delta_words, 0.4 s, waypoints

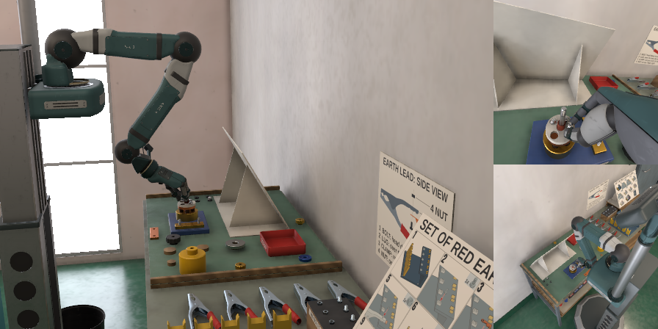R -217 581 1822, 21 86 46, 91 0 -40, 1, tips 15 36 124, 16 60 126, 7 44 66. Base. Camera 685, 0 25 97, 100 1 0

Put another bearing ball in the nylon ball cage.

R right 1 down 3 near 1 tipaway 0 close 1t501508498i501493498m500500500 B500500500
